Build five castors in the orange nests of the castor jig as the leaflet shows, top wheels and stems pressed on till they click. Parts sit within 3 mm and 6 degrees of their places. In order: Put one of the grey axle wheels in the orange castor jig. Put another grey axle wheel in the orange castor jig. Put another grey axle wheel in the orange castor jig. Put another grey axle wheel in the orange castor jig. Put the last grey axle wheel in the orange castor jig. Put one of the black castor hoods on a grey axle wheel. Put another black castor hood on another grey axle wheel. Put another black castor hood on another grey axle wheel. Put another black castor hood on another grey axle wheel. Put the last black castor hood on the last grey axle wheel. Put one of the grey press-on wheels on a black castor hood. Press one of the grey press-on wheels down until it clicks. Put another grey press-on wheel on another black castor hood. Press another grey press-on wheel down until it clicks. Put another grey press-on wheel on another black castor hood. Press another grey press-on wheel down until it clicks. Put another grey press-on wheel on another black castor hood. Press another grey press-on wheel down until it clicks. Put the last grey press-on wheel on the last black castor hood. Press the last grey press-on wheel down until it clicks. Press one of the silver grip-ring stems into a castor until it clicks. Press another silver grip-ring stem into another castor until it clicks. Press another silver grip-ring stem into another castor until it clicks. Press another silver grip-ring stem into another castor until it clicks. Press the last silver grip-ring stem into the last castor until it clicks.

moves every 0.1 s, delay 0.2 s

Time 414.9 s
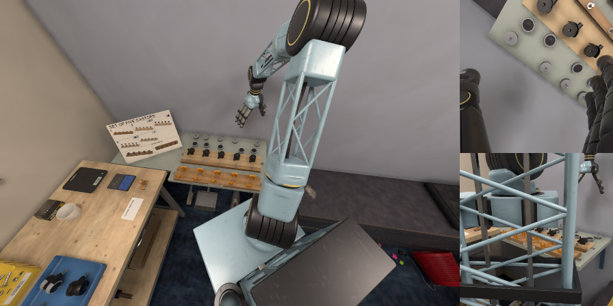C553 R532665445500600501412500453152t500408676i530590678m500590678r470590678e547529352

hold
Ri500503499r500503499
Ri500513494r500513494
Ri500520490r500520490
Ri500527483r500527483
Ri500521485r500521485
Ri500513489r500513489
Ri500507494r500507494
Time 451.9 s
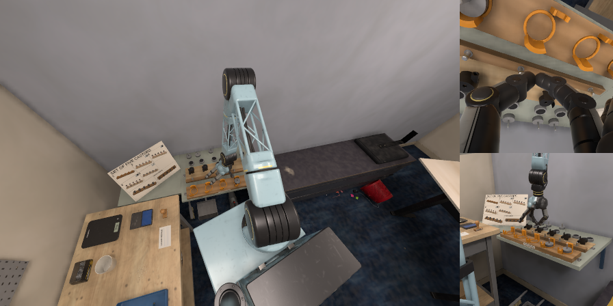C553 R482764397480597512419490443000t500488676i530611668m500507678r470617664e506582393

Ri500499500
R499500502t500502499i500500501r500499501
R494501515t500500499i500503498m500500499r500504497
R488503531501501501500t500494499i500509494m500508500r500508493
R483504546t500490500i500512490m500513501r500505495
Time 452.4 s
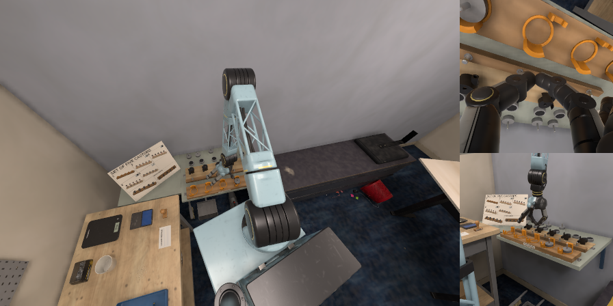C553 R482764396480597512419490443000t500487676i530611668m500507678r470612667e506582393

R482505552502501501500i500511491m500512501r500507494
R480505555502501501500r500506495
R479505555502502502500
R479504556502502501500m500501500
R480505555502502501500r500505496
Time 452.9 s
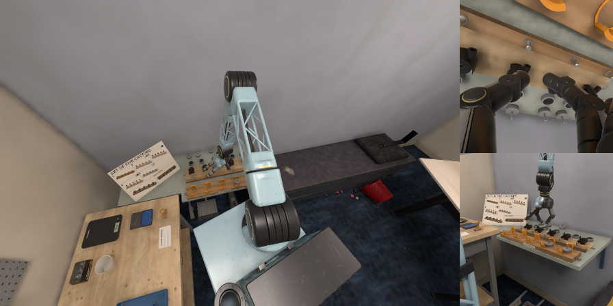C553 R474767418479597514418490444018t500478676i530622660m500520679r470616664e508587395

R479505555503501501500m500499500
R480505554503501502500t500501500r500505496
R480504555r500505495
R481505555502502501500
R479505554502502501500r500504496
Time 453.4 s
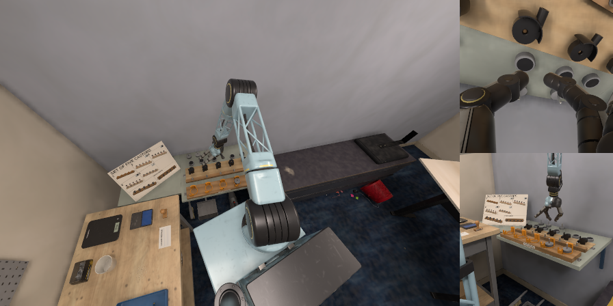C553 R463769446477596517417490445019t500477676i530623659m500520679r470621660e510597399

R478505553503502502500r500503497
R482504547r500503497
R487503537502501501500e493525502
R492501522r500503497
Rr500503497
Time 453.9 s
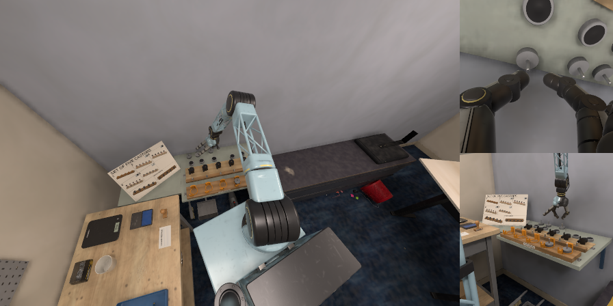C553 R453771473476595520416490447018t500478676i530623658m500520679r470620661e510614402

Rr500503497
Rr500503497
Rr500503497
R499507500
R500519502r500505496
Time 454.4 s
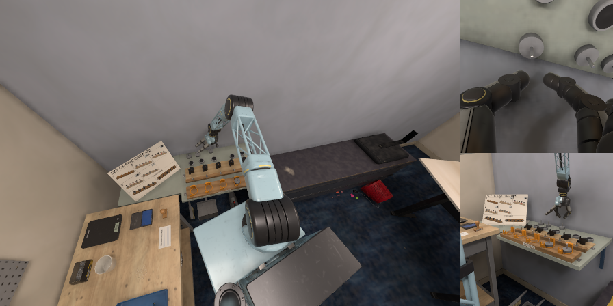C553 R451771479476595521415490448018t500478676i530623658m500520679r470617664e508617403

R501530502r500506495
R501532502
R500527501t500503500m500496500r500507494
R500518500t500505500m500494500
R500511500t500505500m500494500
